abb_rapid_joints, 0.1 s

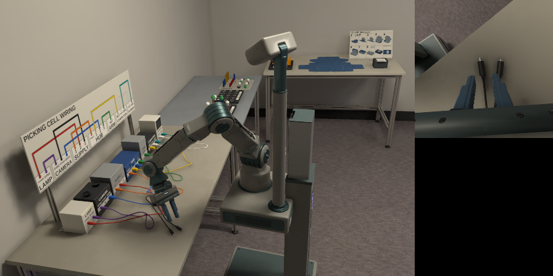R joints 100 -39 130 111 57 71 -151, 320 366 53, -39 22 -89, 49 87 0, 26. Torso joints 483. Base. Camera -282 1405 980, 34 -83 -44, -94 -34 -8
MoveAbsJ [100.1,-39.1,130.4,111.3,57.1,71.0,-151.0], vmax, fine, tool0;
g_MoveTo 25.6;
Set_torso [483.2];
Set_base [0.0,0.0,0.0];

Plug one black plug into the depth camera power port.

MoveAbsJ [99.8,-39.4,130.8,111.6,57.4,70.6,-151.4], vmax, fine, tool0;
